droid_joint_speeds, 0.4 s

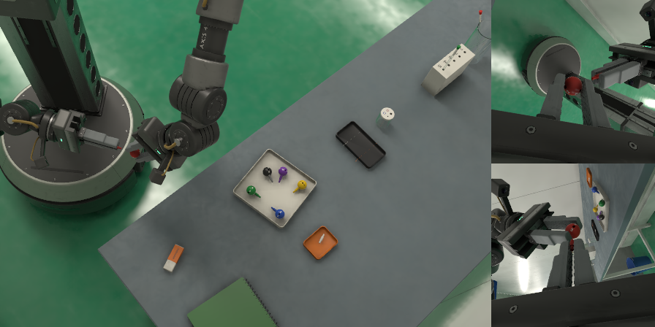R joints 53 -10 -86 86 -3 -17 -37, 408 350 146, 16 98 -10, -2 -10 -100, 5. L joints -39 124 4 105 -21 50 -67, 423 404 146, -11 -64 -76, -40 -68 62, 22. Torso joints 738. Camera 928 605 1246, -42 3 -91, -7 100 7

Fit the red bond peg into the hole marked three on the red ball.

[0.00, -0.03, 0.00, -0.06, 0.00, 0.02, 0.00, 1.00, 0.02, 0.19, -0.28, 0.02, 0.42, 0.01, -1.82, 1.00, 0.000]
